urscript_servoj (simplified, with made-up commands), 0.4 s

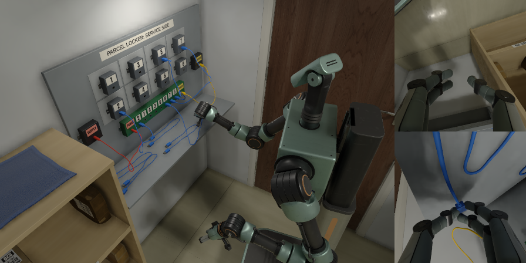R joints 32 6 83 -36 -92 -12, 631 -431 862, 28 -66 -69, 95 13 27, 1, tips 0 -10 144, 12 15 146, -12 1 142. L joints -34 9 132 11 -64 -116, 367 231 713, 56 -11 -82, 47 86 20, 26, tips 0 22 145, 12 -22 147, -12 -21 146. Torso joints 620. Base. Camera 98 849 1849, 32 -71 -62, -93 -37 -5
right: servoj([0.5627, 0.0982, 1.4551, -0.6278, -1.6049, -0.2177])
right: rq_move(253)
right: set_thumb([0.000, -0.010, 0.144])
right: set_index([0.012, 0.015, 0.146])
right: set_middle([-0.012, 0.001, 0.142])
left: servoj([-0.5865, 0.1578, 2.3107, 0.1933, -1.1117, -2.0332])
left: rq_move(201)
left: set_thumb([0.000, 0.022, 0.145])
left: set_index([0.012, -0.022, 0.147])
left: set_middle([-0.012, -0.021, 0.146])
set_torso([0.620])
set_base([0.000, 0.000, 0.0000])

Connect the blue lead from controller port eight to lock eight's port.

right: servoj([0.3081, 0.1837, 1.8829, -0.4965, -1.6698, -0.4140])
right: rq_move(255)
right: set_thumb([0.000, 0.001, 0.138])
right: set_index([0.012, -0.004, 0.139])
right: set_middle([-0.012, -0.001, 0.142])
left: set_index([0.012, -0.022, 0.146])
